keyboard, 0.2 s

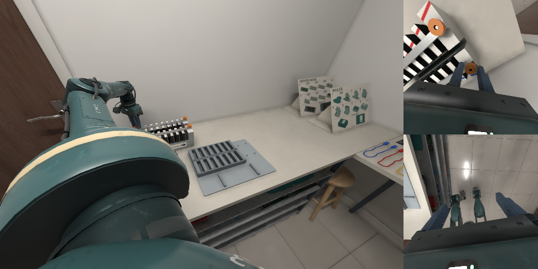R 370 226 29, 0 100 0, 59 0 -81, 110. L -367 403 642, 0 100 0, -89 0 46, 31. Base. Head 54 36. Camera 538, 0 59 81, 100 0 0

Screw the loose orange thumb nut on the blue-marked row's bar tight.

L> x31
